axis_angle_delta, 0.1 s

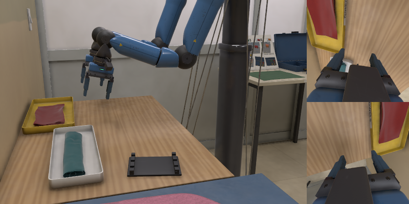R 564 -110 117, 23 0 -97, 97 1 23, 80. L 562 137 116, 22 0 -97, -97 0 -22, 80. Base. Camera 645 1371 434, -24 -93 -28, -97 25 -1

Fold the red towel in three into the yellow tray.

right position: -0.2 -0.2 -0.1; rotation: 0.03 1.00 -0.09 1.0
left position: -0.3 0.1 0.0; rotation: -0.04 1.00 0.01 0.7
base: 0.0 0.0 0.0
